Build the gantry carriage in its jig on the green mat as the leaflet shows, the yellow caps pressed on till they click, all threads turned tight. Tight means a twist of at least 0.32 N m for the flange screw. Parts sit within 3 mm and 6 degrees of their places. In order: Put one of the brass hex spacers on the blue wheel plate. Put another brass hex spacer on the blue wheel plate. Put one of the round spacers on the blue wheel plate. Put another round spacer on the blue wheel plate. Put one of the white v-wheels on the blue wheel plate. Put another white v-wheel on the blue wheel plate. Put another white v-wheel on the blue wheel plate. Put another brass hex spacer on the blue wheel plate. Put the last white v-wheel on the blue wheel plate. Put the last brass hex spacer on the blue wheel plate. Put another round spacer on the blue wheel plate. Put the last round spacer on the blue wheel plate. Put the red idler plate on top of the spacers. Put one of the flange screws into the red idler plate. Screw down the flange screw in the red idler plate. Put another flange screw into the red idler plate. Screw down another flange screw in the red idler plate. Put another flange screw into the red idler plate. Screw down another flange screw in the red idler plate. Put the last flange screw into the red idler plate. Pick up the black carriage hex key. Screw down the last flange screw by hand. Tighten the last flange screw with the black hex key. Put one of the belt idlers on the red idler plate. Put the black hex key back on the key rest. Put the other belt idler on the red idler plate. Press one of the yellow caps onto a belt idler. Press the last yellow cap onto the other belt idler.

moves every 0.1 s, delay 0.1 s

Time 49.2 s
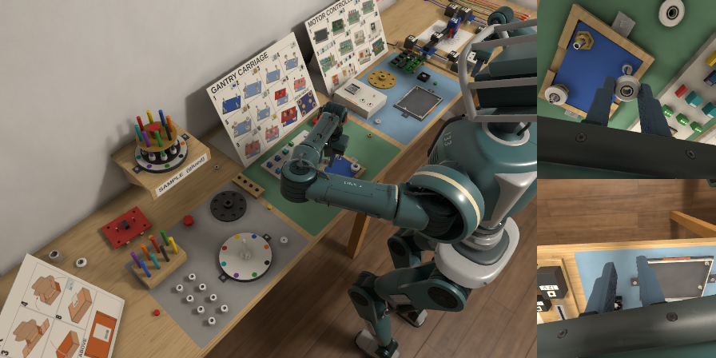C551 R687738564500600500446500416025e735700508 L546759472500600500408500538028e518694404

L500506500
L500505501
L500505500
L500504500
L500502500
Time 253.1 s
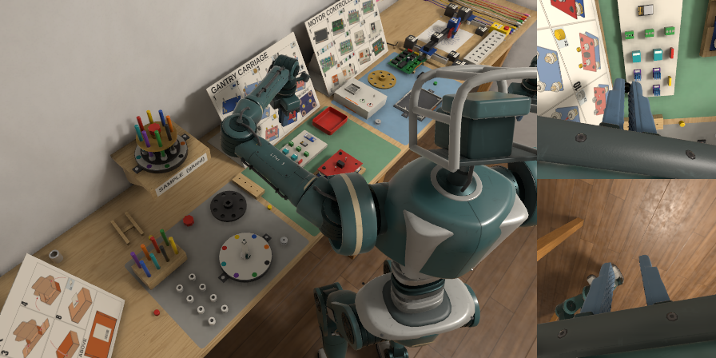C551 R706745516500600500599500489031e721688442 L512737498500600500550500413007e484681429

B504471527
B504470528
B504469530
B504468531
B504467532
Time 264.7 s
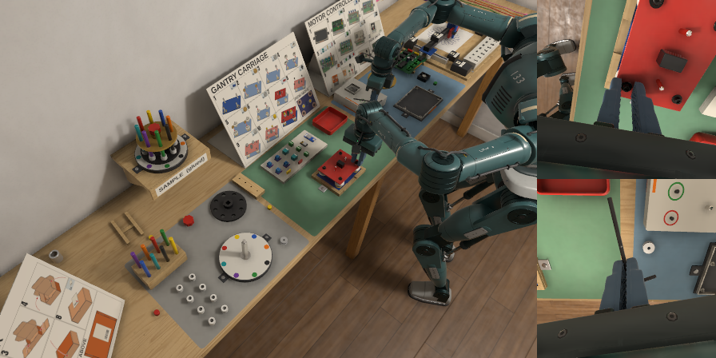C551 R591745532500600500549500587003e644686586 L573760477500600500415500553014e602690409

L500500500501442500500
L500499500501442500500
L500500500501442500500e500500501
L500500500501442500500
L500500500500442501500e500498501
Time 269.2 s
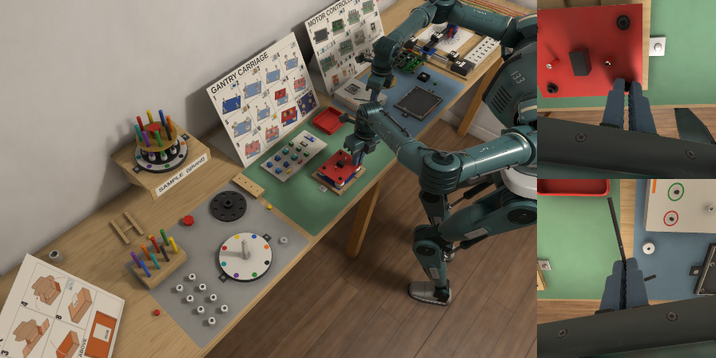C551 R591745532500600500549500587003e644686586 L573760477500600500585500553007e602690409

L500500500500475500510
L500500500500450500507e500498502
L500500500501443500500
L500499500501442500500
L500500500501442500500e500500500
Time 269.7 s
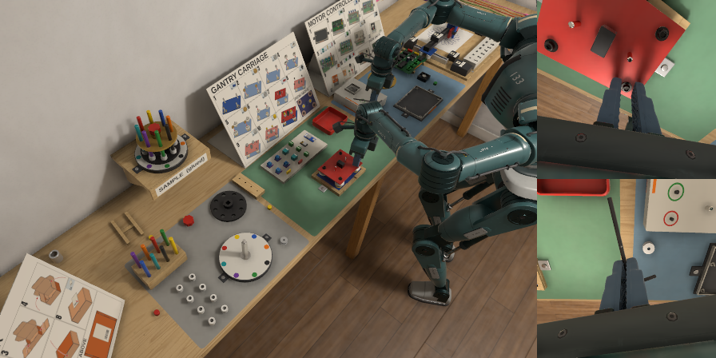C551 R591745532500600500549500587003e644686586 L573760477500600500520500598014e602691409

L500501500501442501500
L500500500500442501500
L500500500500442500500e500498501
L500500500501442500500
L500500500501443500500
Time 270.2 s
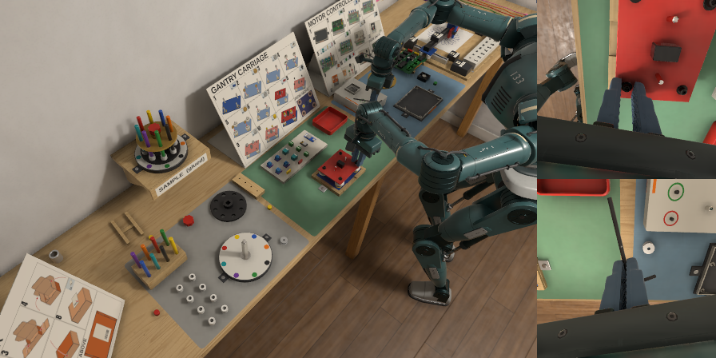C551 R591745532500600500549500587003e644686586 L573760477500600500428500570014e602690409

L500500500501443500500e500498501
L500500500500442501500
L500499500500442501500
L500500500501442500500
L500500500501442500500e500499500
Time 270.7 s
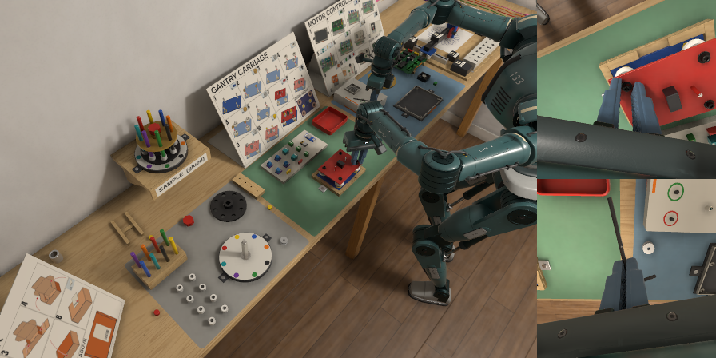C551 R591745532500600500549500587003e644686586 L573760477500600500410500457014e602691409

L500500500501442500500
L500500500501442501500
L500501499501442501500e501498499
L500500500501442500500
L500499501501443500500
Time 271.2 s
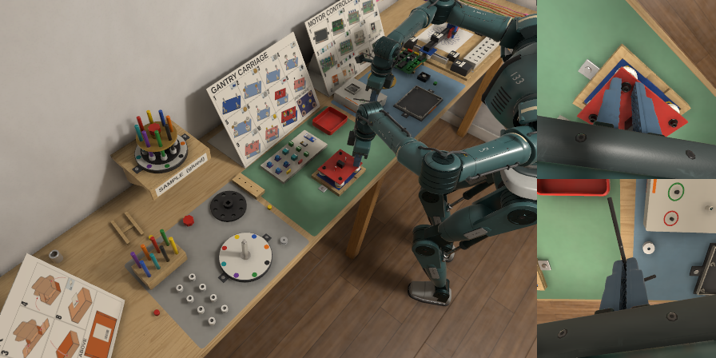C551 R591745532500600500549500587003e644686586 L573761476500600500488500401014e602690409

L500500500501443500500e500499500
L500500500501442500500
L500500500501442500500
L500501500500442500500e500501500
L500500499500442501500
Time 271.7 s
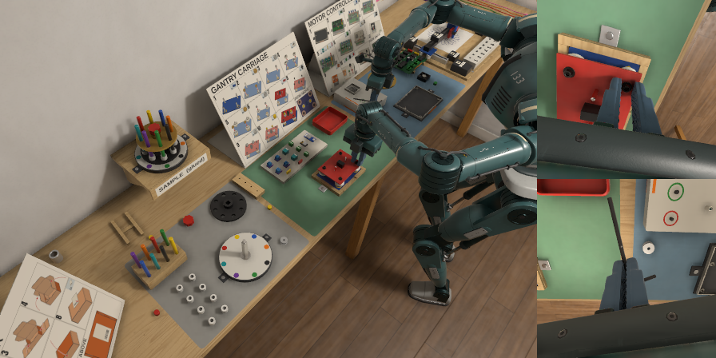C551 R591745532500600500549500587003e644686586 L573760477500600500589500454014e602690409

L500500500500450501486e500497501
L500500500500491500500
L500499500500535500500
L500499500500555499500
L500499500499558499500e500500500
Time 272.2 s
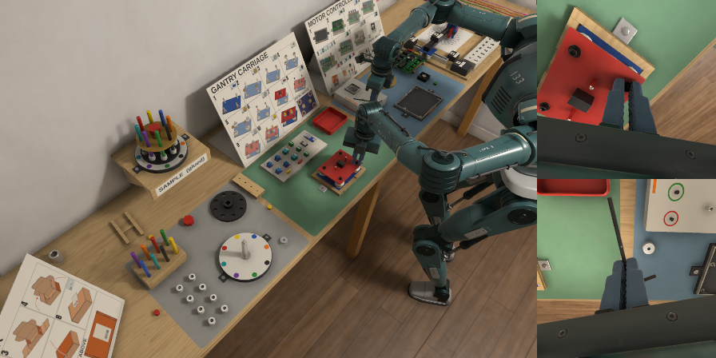C551 R591745532500600500549500587003e644686586 L573760476500600500585500448007e602690409

L500499500499558500500
L500500500499558500500e500498501
L500500500499558499500
L500499500499558499500
L500499500499558500500e500500500
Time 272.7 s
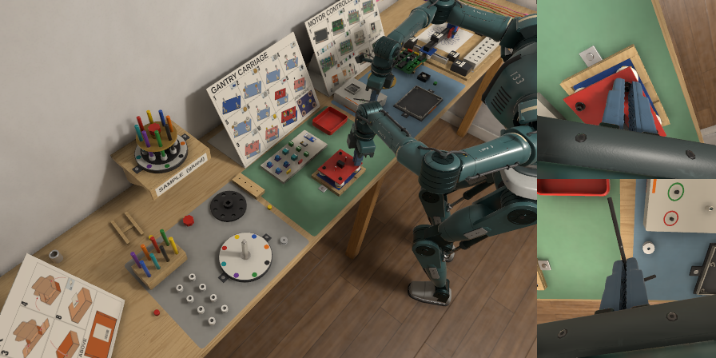C551 R591745532500600500549500587003e644686586 L573761477500600500502500400007e602690409

L500500500499558500500
L500500500499558500500e500497501
L500499500499558499500
L500499500499557499500
L500499500499558500500
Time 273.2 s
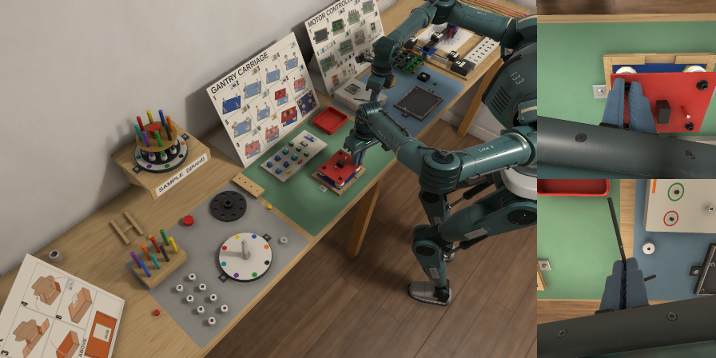C551 R591745532500600500549500587003e644686586 L573761477500600500412500453007e602690409

L500500500499558500500e500499500
L500500500499558500500
L500499500499558500500
L500499499499558500500e501498499
L500500500499557499500
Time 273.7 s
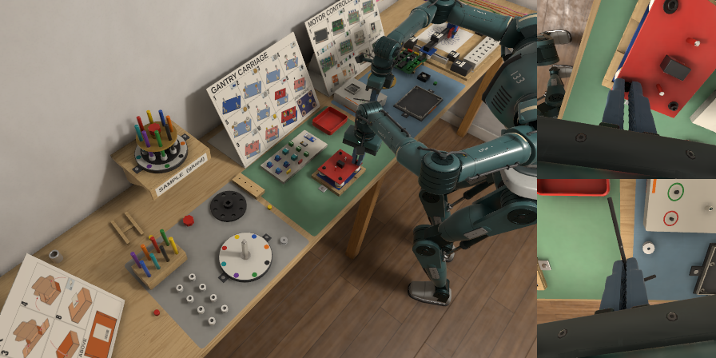C551 R591745532500600500549500587003e644686586 L573761477500600500426500567007e602690409

L500499500499557499500
L500499500500558500500e500499500
L500500500500558500500
L500500500499558500500
L500500500499558500500e500500500
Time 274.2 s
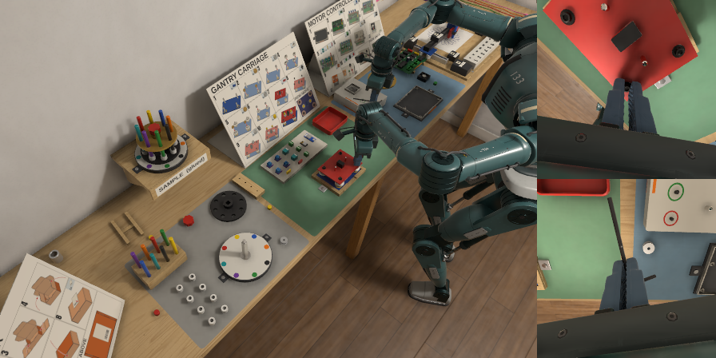C551 R591745532500600500549500587003e644686586 L573761477500600500516500599007e602690409

L500499500499558499500
L500499500499550499510
L500500500500509500507e500499501
L500500500501465501500
L500500500501445501500
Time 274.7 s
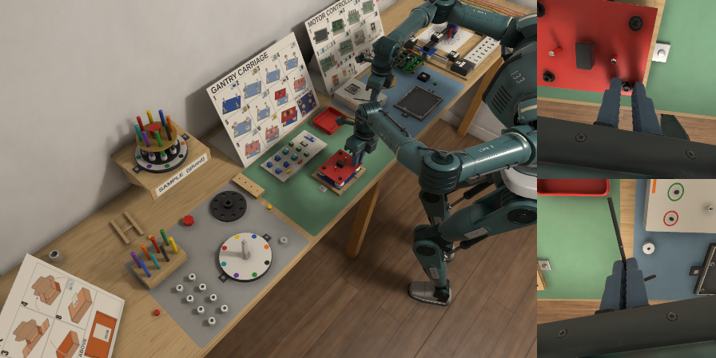C551 R591745532500600500549500587003e644686586 L573760477500600500560500580014e602690409

Re500501500 L500500500500442500500e500499501
L500500500501442500500
L500500500501442500500e500499501
L501500499501442500500
L500500500500442500500
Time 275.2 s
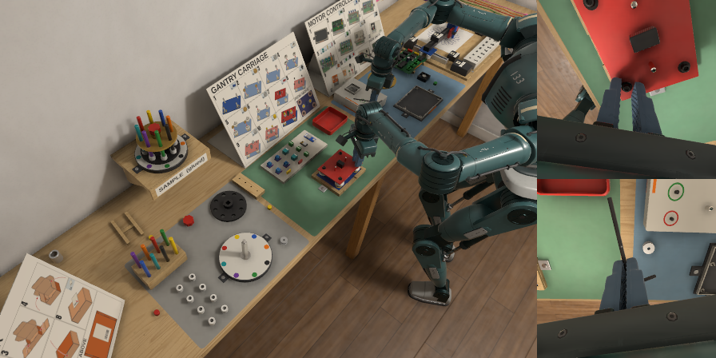C551 R591745532500600500549500587003e644686586 L573760477500600500455500589014e602690409

L500500500500442500500e500498501
L500500500501442501500
L500500500501442501500
L500500500501443500500e500500500
L500500500501443500500
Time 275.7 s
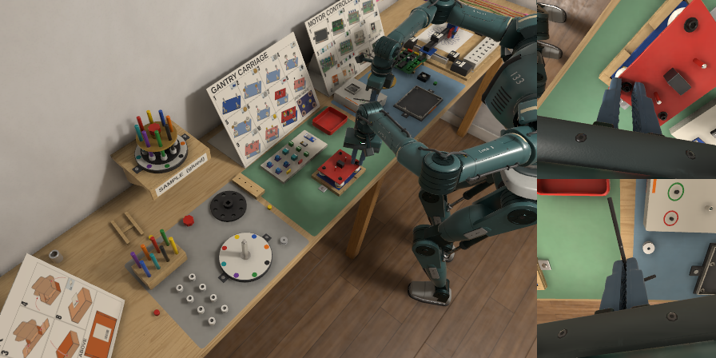C551 R591745532500600500549500587003e644686586 L573760476500600500400500500014e602690409

L500500500501442500500e500498501
L500501500500442500500
L500500500500442500500
Re500501500 L500500500501442500500e500499500
L500500500501442501500
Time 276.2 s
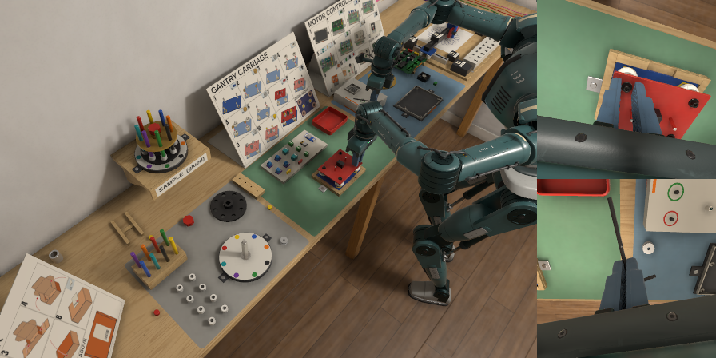C551 R591745532500600500549500587003e644686586 L573761477500600500446500416014e602691409

L500499500501442501500
L500500500501442500500e501499499
L500500500501442500500
L500500500501443500500
L500500500501442500500e500499500
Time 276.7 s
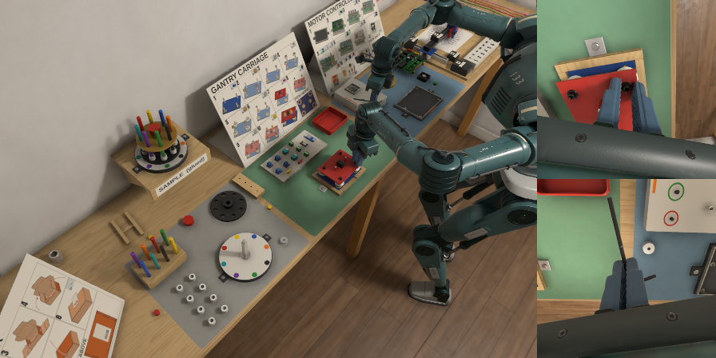C551 R591745532500600500549500587003e644687586 L573760477500600500560500420014e602690409

L500500500500442500500
L500500500500443501500
Re500501500 L500500500501446501500e500499500
L500500500501466500500
hold
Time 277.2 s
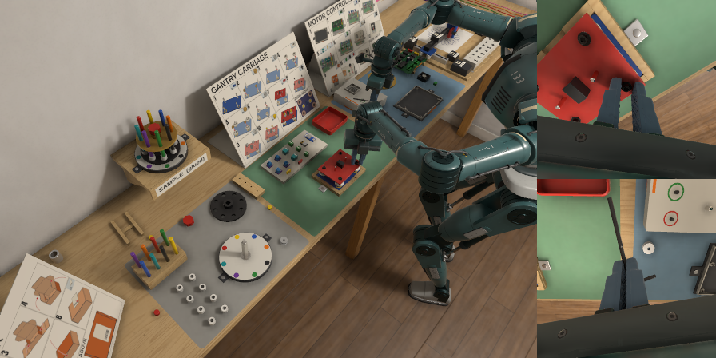C551 R591745532500600500549500587003e644686586 L573760477500600500600500503014e602690409

hold
hold
L500500500499525500486
L500500500499549500500
L500500500499557500500
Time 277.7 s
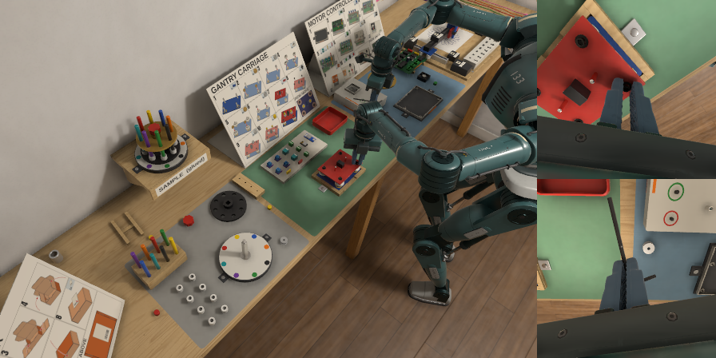C551 R591745532500600500549500587003e644686586 L573761477500600500595500468008e602690409

Re500501500 L500500500500558500500e500498500
L500500500499558499500
L500500500499558499500
L500500500499558499500
L500500500499558500500e500497501
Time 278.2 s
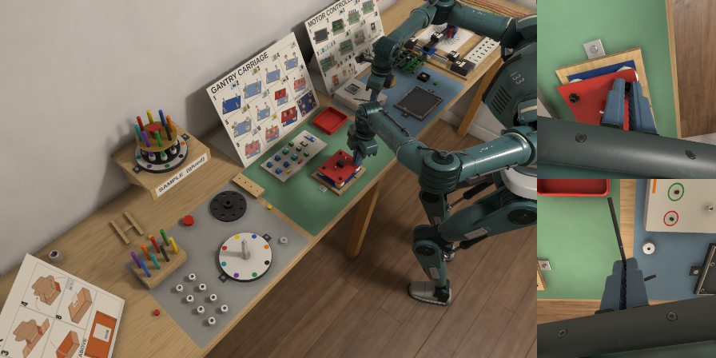C551 R591745532500600500549500587003e644687586 L573761477500600500513500401007e602691409

Re500497500 L500500500499557500500
L500500500499558500500
L500500500499558499500
L500500500499558499500
L500500500499558500500
